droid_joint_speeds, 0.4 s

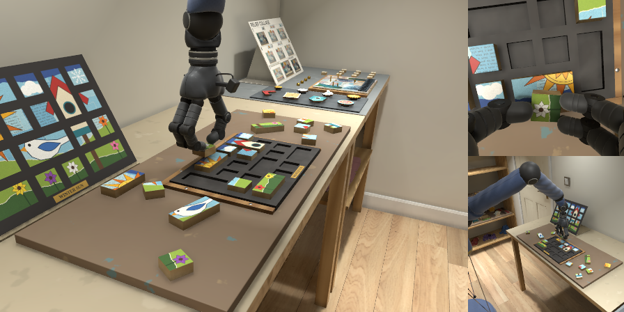R joints -21 122 -11 101 -49 26 64, 584 -744 870, -1 5 -100, 65 76 4, 29, tips 0 -27 158, 15 25 160, -15 25 160. Torso joints 591. Base. Camera 594 104 1190, -8 -92 -38, -100 8 3

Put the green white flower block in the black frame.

[0.32, 0.14, -0.53, 0.27, 0.30, 0.07, -1.45, 0.91, 0.000, 0.000, 0.000, 0.000, 0.000, 0.000, 0.000, 0.000, 0.000, -0.003, 0.000, 0.000, 0.000]
